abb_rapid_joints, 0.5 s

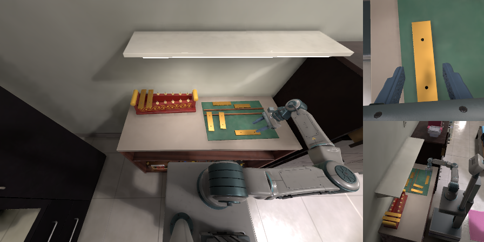R joints 93 93 88 87 116 -91 -98, 420 -343 92, -1 49 -87, 100 3 1, 53. Torso joints 533. Base. Camera -5 150 773, 57 0 -82, 1 -100 0
MoveAbsJ [93.1,93.0,87.9,87.3,116.3,-91.2,-97.7], vmax, fine, tool0;
g_MoveTo 53.3;
Set_torso [533.3];
Set_base [0.0,0.0,0.0];

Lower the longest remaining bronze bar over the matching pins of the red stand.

MoveAbsJ [93.2,94.7,86.0,89.5,114.7,-88.7,-96.7], vmax, fine, tool0;
